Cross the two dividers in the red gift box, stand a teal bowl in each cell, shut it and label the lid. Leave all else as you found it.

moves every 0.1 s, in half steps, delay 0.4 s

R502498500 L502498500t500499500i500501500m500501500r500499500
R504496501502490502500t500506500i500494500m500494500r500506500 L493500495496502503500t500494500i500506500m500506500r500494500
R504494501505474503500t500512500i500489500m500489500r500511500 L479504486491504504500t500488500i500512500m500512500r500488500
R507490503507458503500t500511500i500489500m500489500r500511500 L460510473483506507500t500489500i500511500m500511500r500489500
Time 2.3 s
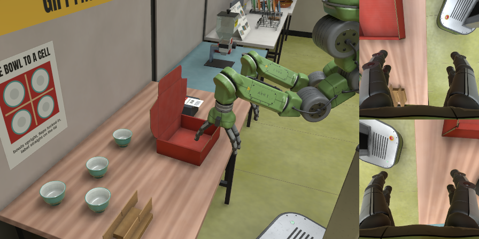C530 R575683579495600497406496535126t518426647i518574647m482574647r482426647e652639567 L537665490497599511589508456126t518574647i518426647m482426647r482574647e613623490

R507484503507442505500t500509499i500490499m500490499r500510499 L443516462478506511500t500491500i500511500m500511500r500489500
R509484502509432504500t500506500i500489500m500489500r500511500 L430518455472508514500t500494500i500511500m500511500r500489500
R509484504511428506500t500505500i500489500m500489500r500511500 L425518450469510517500t500495500i500511500m500511500r500489500
R509482504511426506500t500505500i500488500m500488500r500512500 L423518450467512517500t500495500i500511500m500511500r500489500
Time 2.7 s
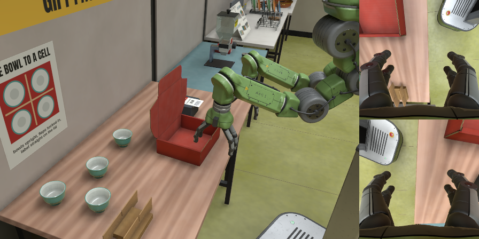C530 R575682579494600499403494523114t518435647i518565647m482565647r482435647e652640567 L533666488495600506588507454113t518564647i518436647m482436647r482564647e611624490

R509482504511424506500t500507500i500489500m500489500r500511500 L423518450467512517500t500493500i500511500m500511500r500489500
R509482504511424504500t500508500i500489500m500489500r500511500 L427518451469510517500t500492500i500511500m500511500r500489500
R509482504511424504500t500508500i500488500m500488500r500512500 L431516453471510516500t500492500i500511500m500511500r500489500
R509480504513424504500t500509500i500488500m500488500r500512500 L443514462474508513500t500491500i500512500m500512500r500488500
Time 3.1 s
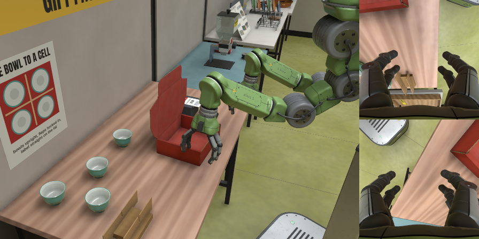C530 R576679580490599502404491474092t518444647i518552647m482552647r482448647e655640567 L518670478486598487585505447091t518556647i518449647m482449647r482551647e602629489

R511482504517424503500t500509500i500488500m500488500r500512500 L458510472482506510500t500491500i500512500m500512500r500488500
R511482504519424502500t500509500i500488500m500488500r500512500 L476504484489504506500t500491500i500512500m500512500r500488500
R509482504519424502500t500511500i500488500m500488500r500512500 L493500493495502505500t500489500i500513500m500513500r500487500
R509482504519426502500t500512500i500494500m500494500r500506500 Lt500488500i500506500m500506500r500494500
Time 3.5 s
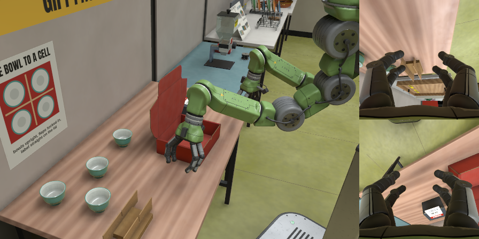C530 R577675581485599503432492427068t518454647i518537647m482537647r482463647e658640566 L502674467475592469580501440068t518546647i518462647m482462647r482538647e594633489

R509482504518426500500t500512500i500495500m500495500r500505500 Lt500487500i500506500m500506500r500494500
R509482504518424500500t500506500 Li500502499m500502499r500498499
R509482504521424502500t500505498i500489497m500489497r500511497 Lt500495498i500511497m500511497r500489497
R509482504520426500500t500503500i500499500m500499500r500501500 Lt500497500i500501500m500501500r500499500
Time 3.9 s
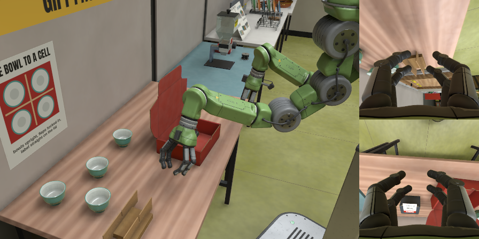C530 R579672581481598506481503402041t518467647i518523647m482523647r482477647e661639566 L497675464471588463579500439040t518533647i518477647m482477647r482523647e591634490

R509482504522426500500t500504500i500496499m500496499r500504499 Lt500495499i500505499m500505499r500495499
R509482504524428499500t500510498i500489496m500489496r500511496 Lt500488496i500513495m500513495r500487495
R511484502526428499500t500500501i500502500m500502500r500498500 Lt500499500i500499500m500499500r500501500
R509482502526428497500t500499501i500507502m500507502r500493502 Li500493502m500493502r500507502
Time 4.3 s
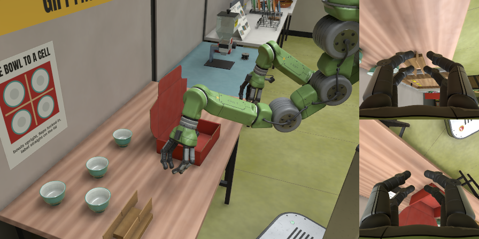C530 R580668582476597508534517407024t518477646i518516646m482516646r482484646e664639565 L497675465471588463579500439022t518522646i518484645m482484645r482516645e592634490

R509482504526426497500
R509482506526426499500
R511484504526428499500
R509482504528428496500
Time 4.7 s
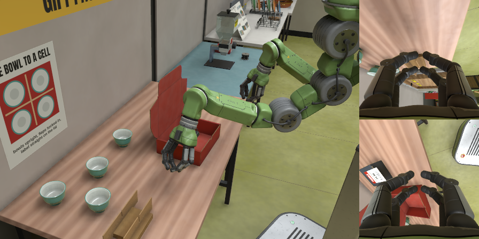C530 R581665583472595511575529441016t518481646i518513645m482513645r482487645e668638565 L497675464471588463579500439012t518516645i518488644m482488644r482512644e592634490

R509480504530430496500
R509482504532430496500
R509482504533430493500
R509482504533430493500
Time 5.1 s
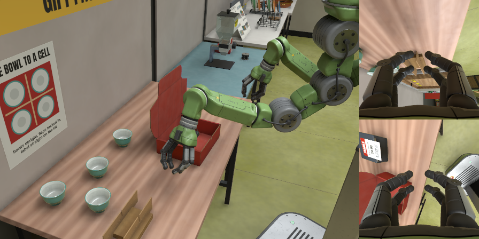C530 R582661584467593513594534493024t518480647i518520647m482520647r482480647e671637564 L497675465471588463579500439022t518519646i518481646m482481646r482519646e592634490

R509482504533430493500
R509484504531434494500
R509484504529438494500
R509486504526446497500
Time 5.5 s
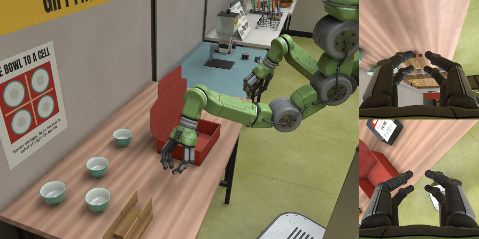C530 R584657585463591517585526547024t518480647i518520647m482520647r482480647e674635564 L497675464471588463579500439022t518519646i518481646m482481646r482519646e592634490

R507488503522456498500
R506492501514472497500
R504496499506488499500
hold
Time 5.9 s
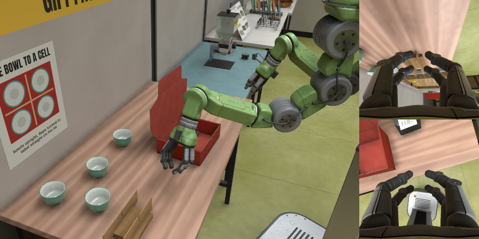C530 R585654586459589518554508584024t518480647i518520647m482520647r482480647e678634563 L497675464471588463579500439022t518519646i518481646m482481646r482519646e592634490

hold
hold
hold
hold
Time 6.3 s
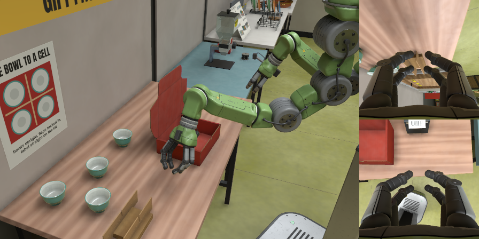C530 R585653586457588519539499592024t518480647i518520647m482520647r482480647e680633563 L497675464471588463579500439022t518519646i518481646m482481646r482519646e592634490

R506498501 L506496501
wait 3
B501501501
B506506507
B516514518
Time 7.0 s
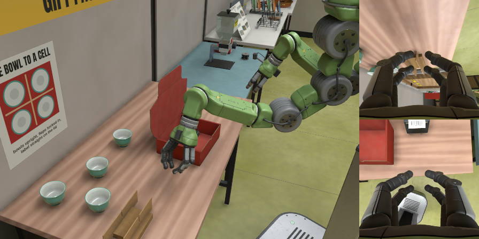C530 R586653586457588519539500592024t518480647i518520647m482520647r482480647e680633563 L498675465471588463579500439022t518519646i518481646m482481646r482519646e592634490

B527524529
B537533539
B543540546
L490508497 B546543551
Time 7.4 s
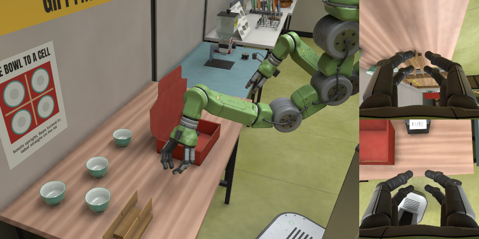C530 R584652586456588518538500593024t518480647i518520647m482520647r482480647e679633563 L497674463471588463580500440022t518519646i518481646m482481646r482519646e591634489

B545543551
B542540548
B537534541
B530527533
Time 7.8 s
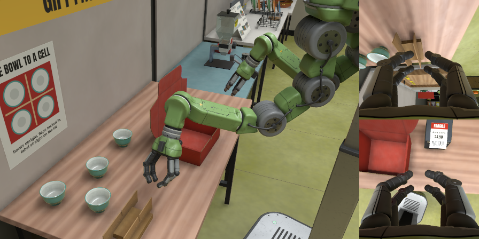C530 R554653576455588513527500596024t518480647i518520647m482520647r482480647e654633564 L483675443476588459586500449022t518519646i518481646m482481646r482519646e575634481

B520518522
B509508510
hold
hold
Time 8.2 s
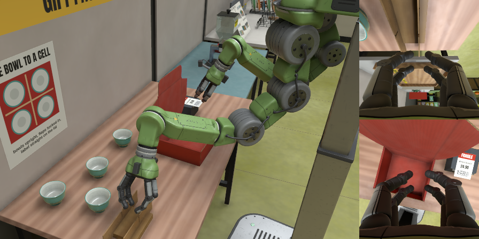C530 R522653559454588507514499599024t518480647i518520647m482520647r482480647e623633561 L469675418482588457592500461022t518519646i518481646m482481646r482519646e556634469

hold
hold
hold
hold
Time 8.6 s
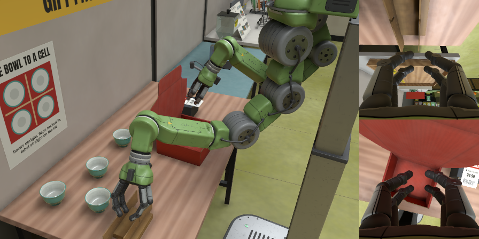C530 R517653556453588506511500599024t518480647i518520647m482520647r482480647e615633560 L468675414483588456593500464022t518519646i518481646m482481646r482519646e551634465

hold
hold
hold
hold
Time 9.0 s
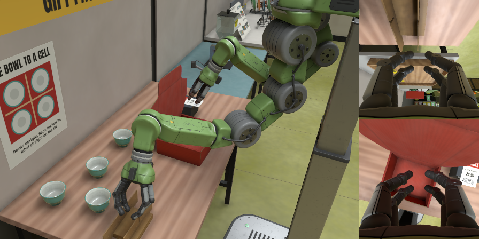C530 R517653556453588506511500599024t518480647i518520647m482520647r482480647e614633560 L468675414483588456593500464022t518519646i518481646m482481646r482519646e551634465

E493499
E470497
E438494
E410491
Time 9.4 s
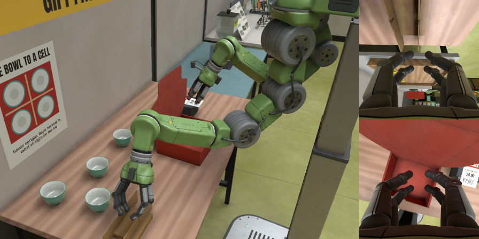C530 R517653556453588506511500599024t518480647i518520647m482520647r482480647e614633560 L468675414483588456593500464022t518519646i518481646m482481646r482519646e551634465

E399490
E411491
E441494
hold
